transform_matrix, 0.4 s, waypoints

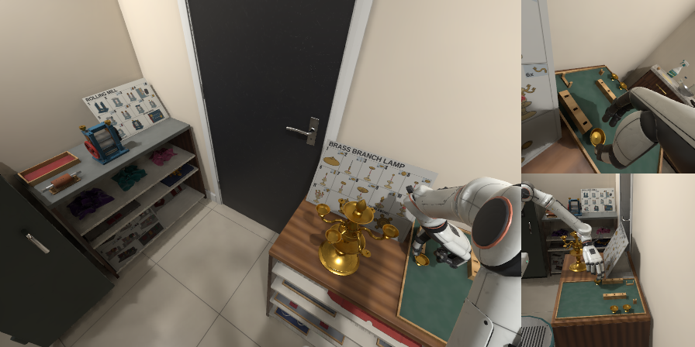R 666 -81 857, -1 1 -100, 36 -93 -1, 51, tips 21 30 177, 34 102 178, 9 103 178, -14 57 94, -30 55 85. Base. Camera 13 201 1591, 63 40 -67, 53 -85 0
matrix: 0.932 0.362 -0.008 0.666 0.362 -0.932 0.005 -0.081 -0.006 -0.008 -1.000 0.857; gripper: 0.051; thumb: 0.021 0.030 0.177; index: 0.034 0.102 0.178; middle: 0.009 0.103 0.178; ring: -0.014 0.057 0.094; little: -0.030 0.055 0.085
base: 0.000 0.000 0.000

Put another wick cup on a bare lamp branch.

matrix: 0.929 0.370 -0.010 0.667 0.370 -0.929 0.005 -0.079 -0.007 -0.008 -1.000 0.827; little: -0.030 0.056 0.084
